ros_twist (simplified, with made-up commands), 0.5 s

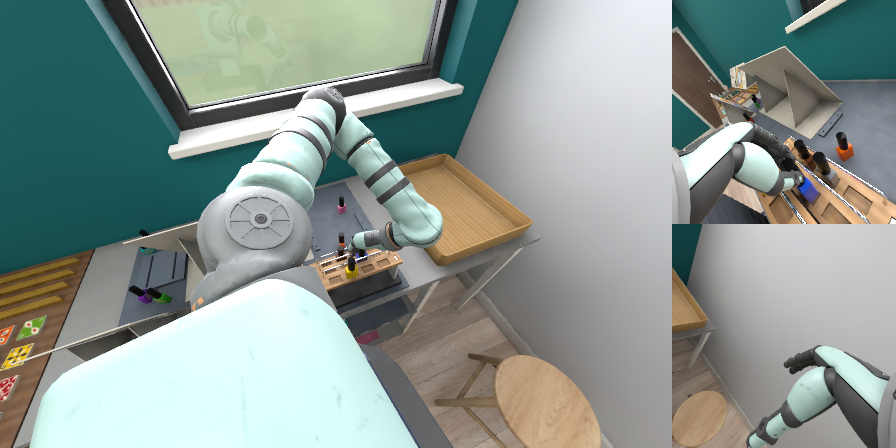R 494 -200 558, 0 0 -100, 100 0 0, 81, tips 13 -10 103, 18 89 104, 3 90 105. L 273 343 167, 11 29 -95, 89 -46 -3, 12, tips 14 -26 105, 19 -50 106, 3 -50 106. Base. Head 60 48. Camera 65 69 674, 29 58 -76, 86 -50 -6

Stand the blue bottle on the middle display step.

right_twist: {linear: {x: 0.000, y: 0.000, z: 0.000}, angular: {x: 0.00, y: 0.00, z: 0.00}}
right_gripper: {position: 0.081}
right_thumb: {thumb_x: 0.000, thumb_y: 0.000, thumb_z: 0.000}
right_index: {index_x: 0.000, index_y: 0.000, index_z: 0.000}
right_middle: {middle_x: 0.000, middle_y: 0.000, middle_z: 0.000}
left_twist: {linear: {x: 0.000, y: 0.000, z: -0.020}, angular: {x: 0.01, y: 0.02, z: 0.03}}
left_gripper: {position: 0.000}
left_thumb: {thumb_x: 0.000, thumb_y: 0.000, thumb_z: 0.000}
left_index: {index_x: 0.000, index_y: 0.000, index_z: 0.000}
left_middle: {middle_x: 0.000, middle_y: 0.000, middle_z: 0.000}
cmd_vel: {linear: {x: 0.000, y: 0.000}, angular: {z: 0.000}}
head: {pan: 0.00, tilt: 0.00}
